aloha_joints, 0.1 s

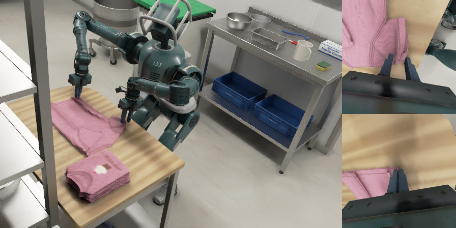R joints 121 51 -125 123 91 -67 -23, 416 -209 824, 18 1 -98, -98 -1 -18, 2. L joints 116 34 -113 135 88 -72 10, 332 106 825, 20 1 -98, -98 -2 -20, 30. Torso joints 244. Base. Camera 1223 1178 1892, -61 -54 -58, -73 67 14
[2.021, 0.597, -1.973, 2.355, 1.536, -1.248, 0.174, 0.27, 2.117, 0.889, -2.181, 2.140, 1.595, -1.171, -0.403, 0.02, 0.244, 0.000, 0.000, 0.000]

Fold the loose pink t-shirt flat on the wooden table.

[2.012, 0.608, -1.955, 2.338, 1.613, -1.253, 0.127, 0.27, 2.117, 0.889, -2.181, 2.140, 1.594, -1.171, -0.403, 0.01, 0.244, 0.000, 0.000, 0.000]
